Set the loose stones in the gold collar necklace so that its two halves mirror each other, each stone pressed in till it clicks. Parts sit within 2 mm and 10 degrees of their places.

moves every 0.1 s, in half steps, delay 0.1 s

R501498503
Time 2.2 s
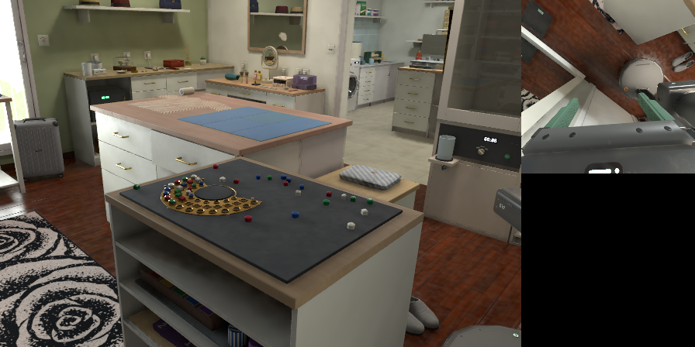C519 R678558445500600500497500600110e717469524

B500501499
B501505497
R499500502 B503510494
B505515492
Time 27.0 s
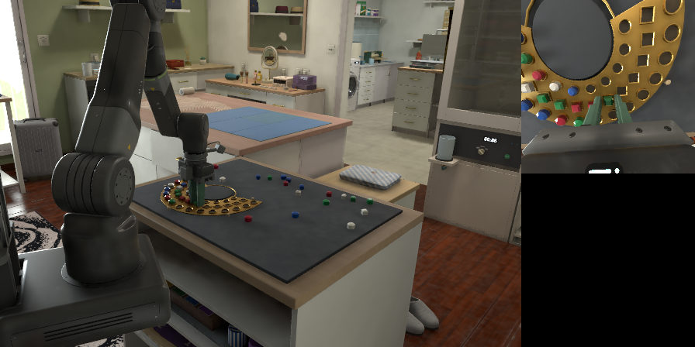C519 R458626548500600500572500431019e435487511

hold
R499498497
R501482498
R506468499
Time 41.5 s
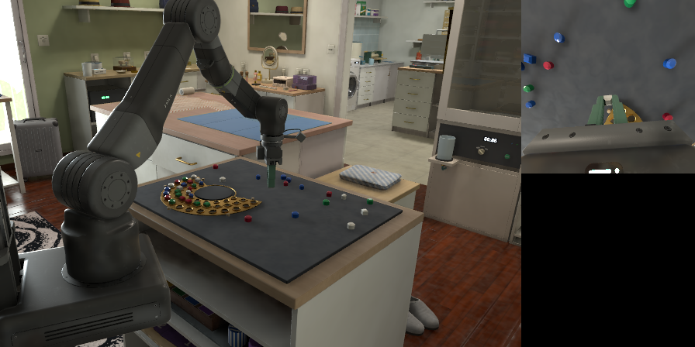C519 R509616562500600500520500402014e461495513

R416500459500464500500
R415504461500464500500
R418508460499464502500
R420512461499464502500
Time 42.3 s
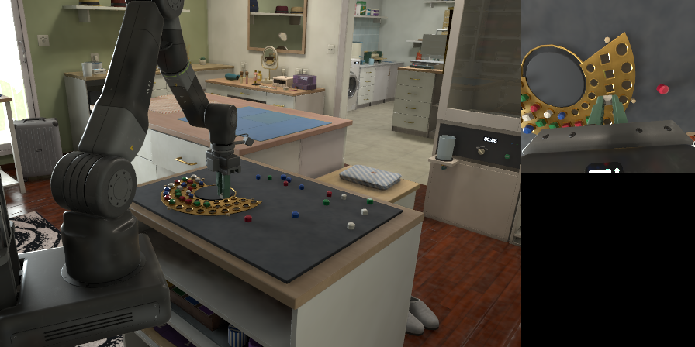C519 R476620547501600500568499427014e444485507

R484508491501486503500
hold
hold
R499500497
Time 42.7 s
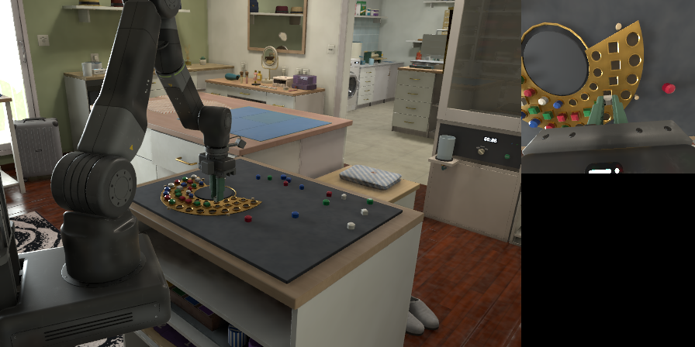C519 R474620546499600500572500431014e444485507

R499502497
R500510500
R501518503
R500520500
R499518497
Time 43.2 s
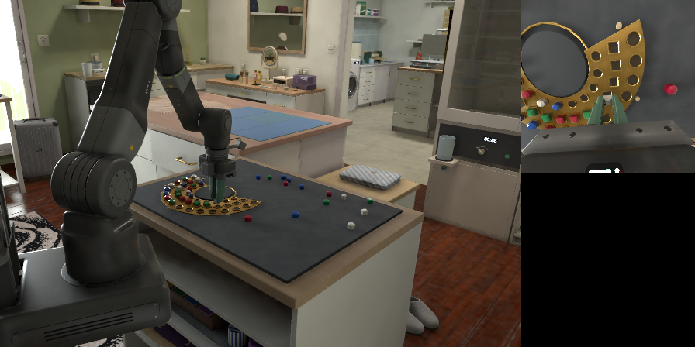C519 R474623546499600500572500431014e444487509

R499516497
R500514500
R499514497
R499518497501500498500
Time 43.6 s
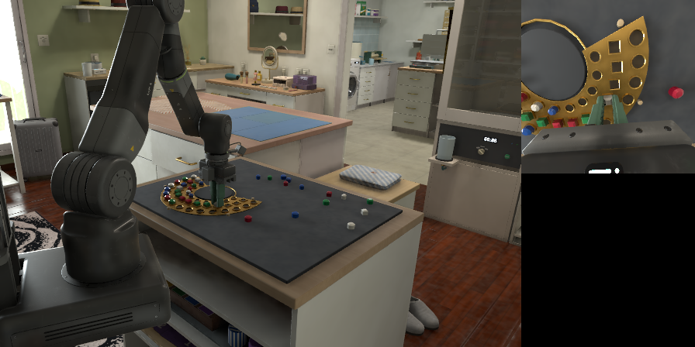C519 R474625546499600500572500431014e445488511

R499518497
hold
hold
R499510497
R499502497500500500510
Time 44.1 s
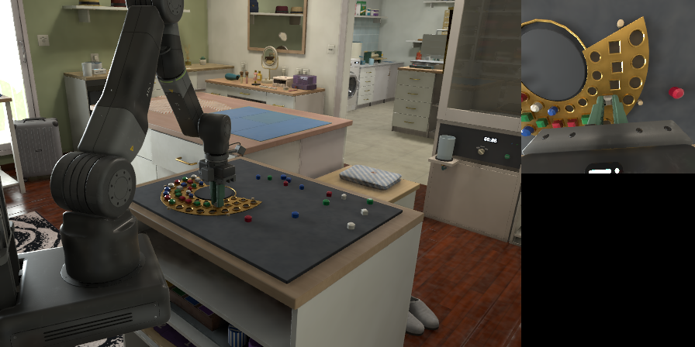C519 R474626546500600500572500431014e445488511

R499502497500500500505
hold
hold
hold
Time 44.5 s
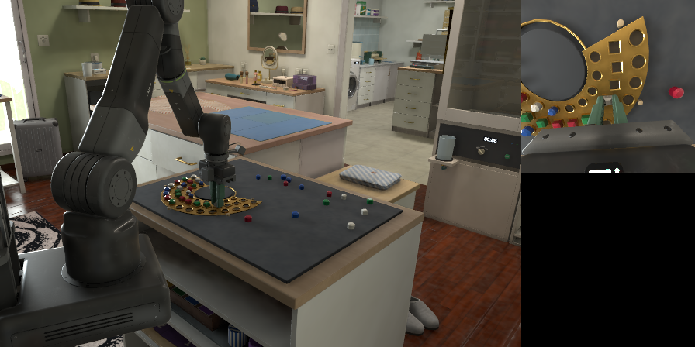C519 R474626546500600500572500431014e445488510

hold
R499496497
R499480497
R503466502500498500500
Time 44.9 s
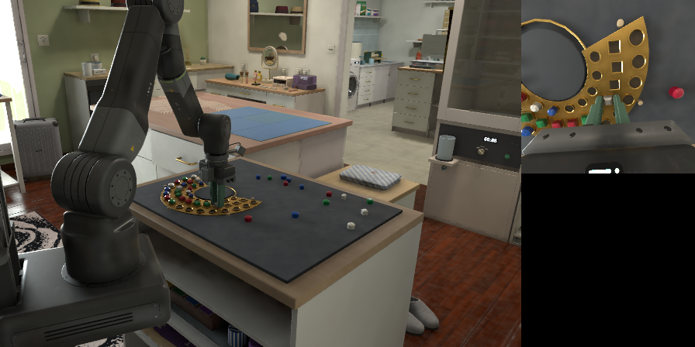C519 R474625546500600500572500431019e444487509

R521470519500494500500
R539480539500488500509
R558486557500486500500
R571486569500484500500
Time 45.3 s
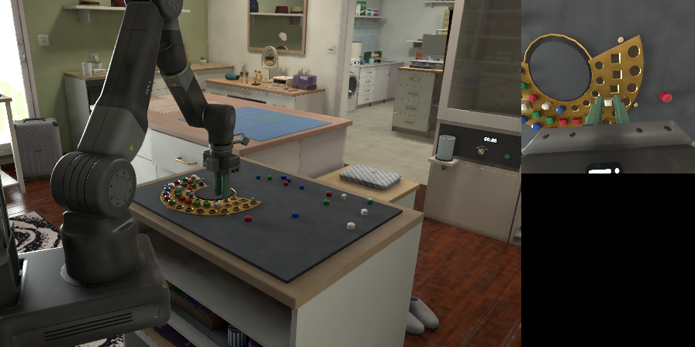C519 R478619551500600500575500434019e445486508

R575490574500484500500
R575494574500484500500
R574496573500484500500
R574498573501484498500
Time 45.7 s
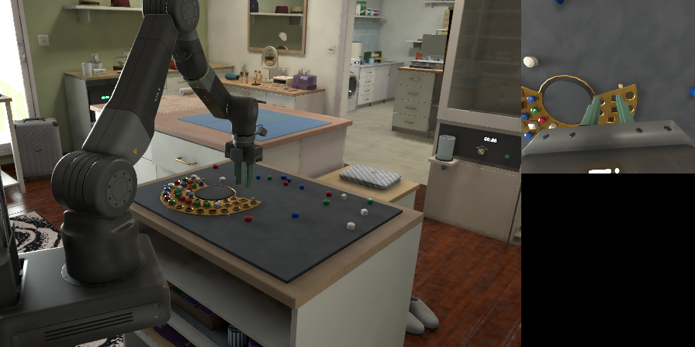C519 R494616567500600500583500444028e454494515

R575502574501484498500
R575506574500484500500
R572510575503484499500
R572514572503484499500
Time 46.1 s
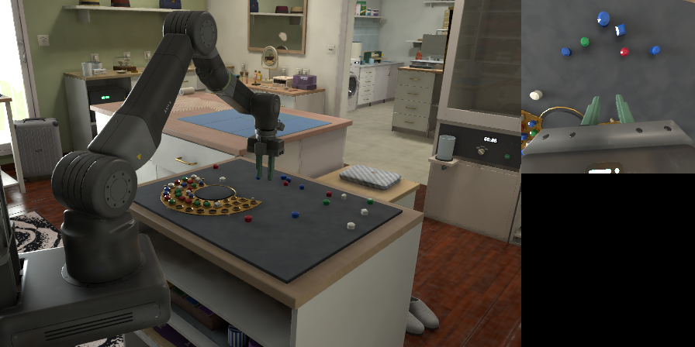C519 R513617586500600499590500456028e465512527

R567516568501486498500
R562516562501486498500
R547514545501486498500
R531512529503490499500
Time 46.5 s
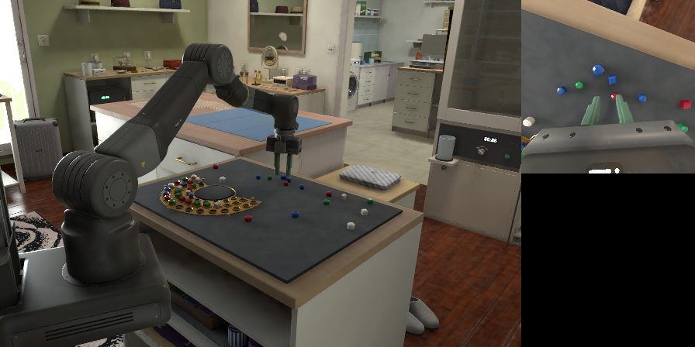C519 R527620601500600499594500467028e472530535

R513506514503494499500
hold
hold
hold
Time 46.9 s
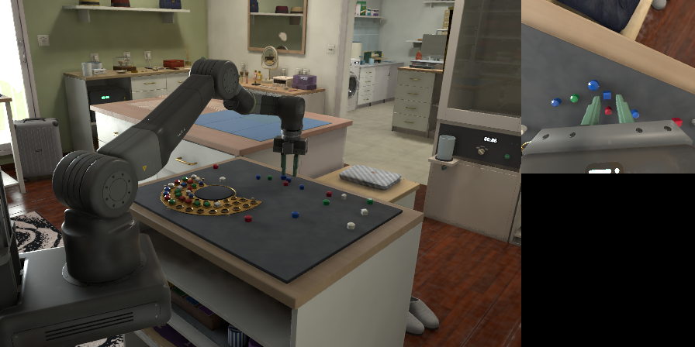C519 R530622604500600500596500470028e473534536

R499514502
R498526503
R499524502
R500512500500500500500
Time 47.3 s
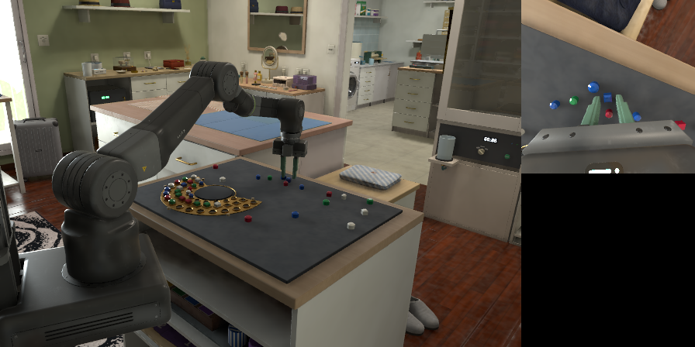C519 R530625604500600500596500470028e474536537

hold
hold
R498500496500500500472
hold
hold
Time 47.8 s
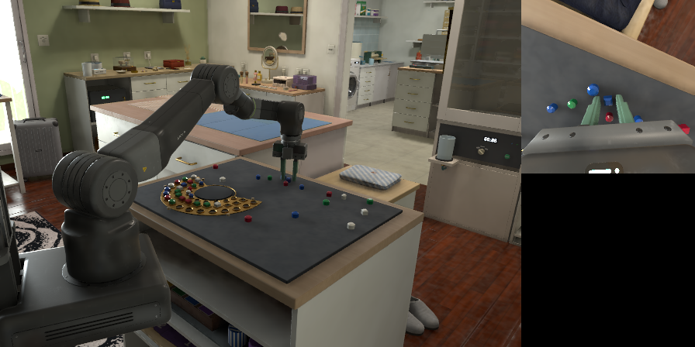C519 R530626604500600500596500470028e474537537

hold
hold
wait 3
R499478497
R496460495
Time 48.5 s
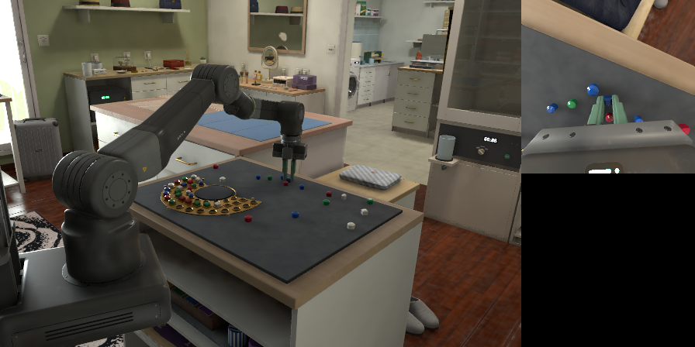C519 R530626604500600500596500470014e474537537

R482462477501506498500
R464476458500512500500
R449480440500514500500
R440484429500516500500
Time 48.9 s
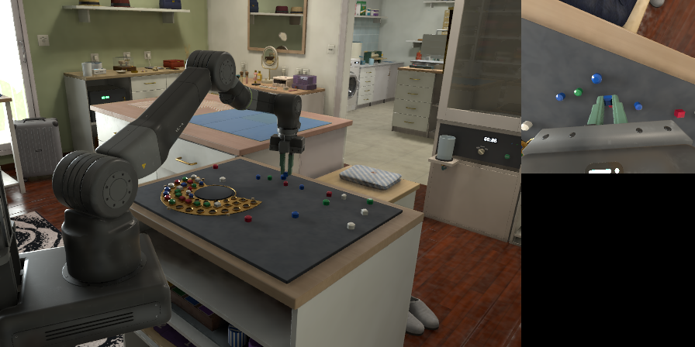C519 R525619598500600500594500465014e469521532

R433486424500516500500
R434490423499516502500
R434494423499516502500
R434496423500516500500
